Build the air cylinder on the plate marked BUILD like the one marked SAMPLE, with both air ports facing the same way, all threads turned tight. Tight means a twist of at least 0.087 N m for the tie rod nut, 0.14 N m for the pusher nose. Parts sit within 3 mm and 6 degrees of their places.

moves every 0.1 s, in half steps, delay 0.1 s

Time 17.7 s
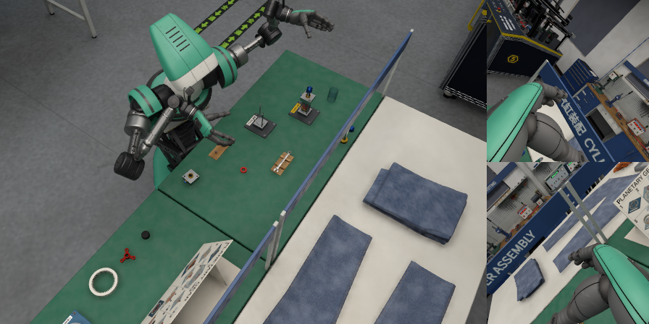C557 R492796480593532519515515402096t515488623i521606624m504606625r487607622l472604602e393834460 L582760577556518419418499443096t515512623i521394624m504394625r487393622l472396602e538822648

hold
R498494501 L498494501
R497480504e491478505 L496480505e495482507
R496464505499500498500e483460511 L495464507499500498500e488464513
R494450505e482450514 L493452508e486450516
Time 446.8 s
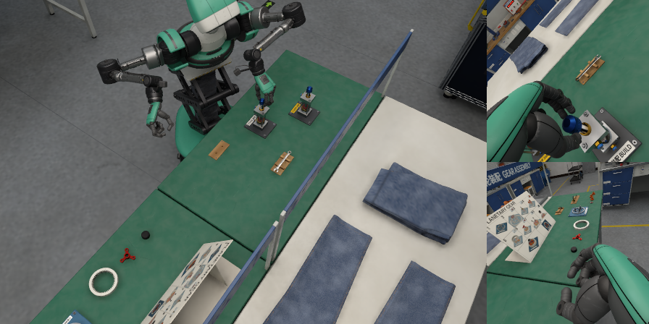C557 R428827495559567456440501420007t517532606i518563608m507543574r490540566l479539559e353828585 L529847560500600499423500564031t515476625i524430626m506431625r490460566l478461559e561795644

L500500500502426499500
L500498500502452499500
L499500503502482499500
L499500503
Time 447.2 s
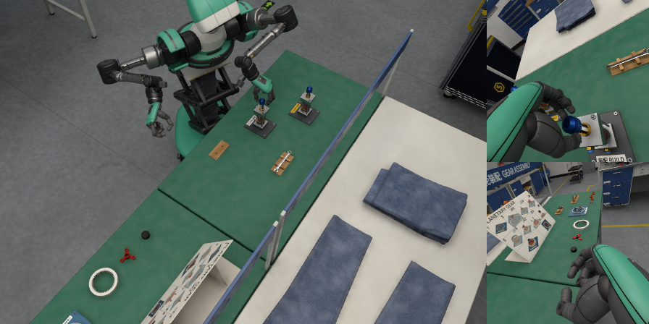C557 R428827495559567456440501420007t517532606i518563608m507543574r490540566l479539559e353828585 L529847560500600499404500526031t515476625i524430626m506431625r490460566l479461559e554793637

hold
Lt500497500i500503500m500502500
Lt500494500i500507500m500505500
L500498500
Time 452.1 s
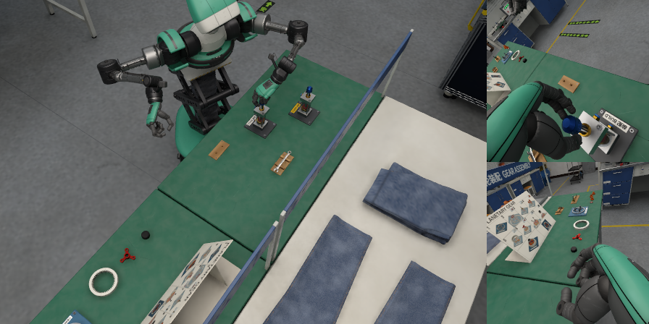C557 R428827495559567456440501420007t517532606i518563608m507543574r490540566l479539559e353828585 L529848560501600500577499564033t515478624i524430625m506431625r490459560l478460554e574816652

L501498502500398500500r500502503l500500502e506446542
L500498500500398500500r500501503
L498498501500398500500r500500502
L501500502500394500500r500500502l501500502
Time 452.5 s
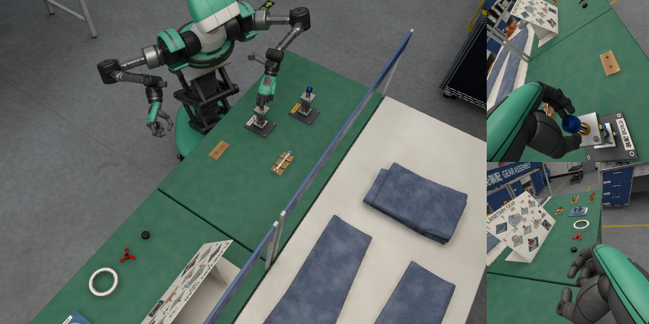C557 R428827495559567456440501420007t517532606i518563608m507543574r490540566l479539559e353828585 L529847560500600500512500599031t516476624i524430625m506431625r490461563l478460557e573805658

L503500501500394500500r500500502e459446463
L502498499501396497500
L502498499501402497500r500499501l500500501e441454442
L501498502502408499500
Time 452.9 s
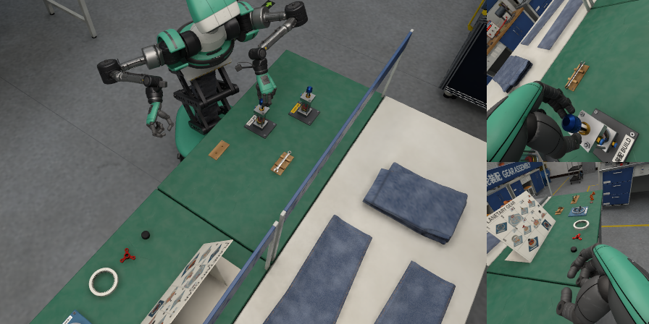C557 R428827495559567456440501420007t517532606i518563608m507543574r490540566l479539559e353828585 L529847560500600499439500579031t516476624i523430625m506431625r490461565l479461558e563795648

L501498502502416499500
L501500502504424498500
L501500502504444498500e458492461
L500500500502472499500
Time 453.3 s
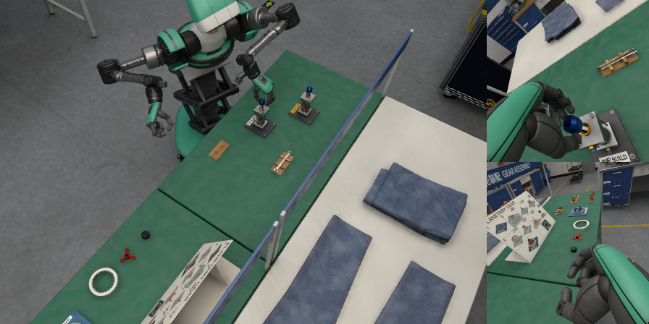C557 R428827495559567456440501420007t517532606i518563608m507543574r490540566l479539559e353828585 L529847560500600500405500531031t516476624i523430625m506431625r490460566l479461559e553792638

L498498501
hold
hold
hold
